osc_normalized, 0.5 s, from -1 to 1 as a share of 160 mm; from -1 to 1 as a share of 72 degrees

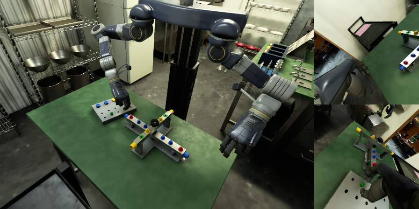R 316 -170 907, 0 1 -100, 42 91 0, 26, tips 15 26 124, 24 68 125, 6 67 125, -10 40 66, -22 39 60. L 442 377 1059, 0 -1 -100, -94 35 -1, 37, tips 15 -21 125, 23 -72 125, 6 -73 125, -10 -40 66, -21 -39 60. Base. Camera 881 301 1527, -69 -33 -64, -48 88 6

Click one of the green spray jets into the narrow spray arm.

[-0.003, 0.000, -0.075, 0.000, 0.000, 0.000, 0.77, 0.001, 0.037, 0.000, 0.000, -0.042, 0.000, 0.000, -0.054, 0.000, 0.000, 0.000, 0.000, 0.000, 0.000, 0.000, 0.000, 0.000, 0.000, 0.000, 0.000, 0.000, 0.23, 0.000, 0.000, 0.000, 0.000, 0.000, 0.000, 0.000, 0.000, 0.000, 0.000, 0.000, 0.000, 0.000, 0.000, 0.000, 0.000, 0.000, 0.000]
